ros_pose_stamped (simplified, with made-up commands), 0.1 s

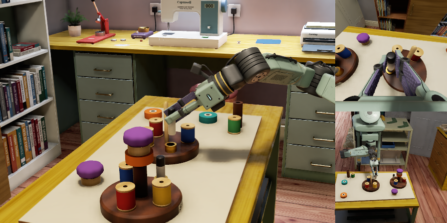R 780 -22 137, 82 4 -57, 5 -100 0, 19. Base. Camera 562 1062 537, 20 -92 -33, -98 -20 -2
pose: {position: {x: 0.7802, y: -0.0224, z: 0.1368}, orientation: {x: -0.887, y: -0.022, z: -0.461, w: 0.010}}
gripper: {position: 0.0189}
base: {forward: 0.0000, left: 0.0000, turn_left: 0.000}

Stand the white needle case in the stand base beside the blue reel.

pose: {position: {x: 0.7839, y: -0.0191, z: 0.1258}, orientation: {x: -0.887, y: -0.026, z: -0.461, w: 0.012}}
gripper: {position: 0.0143}
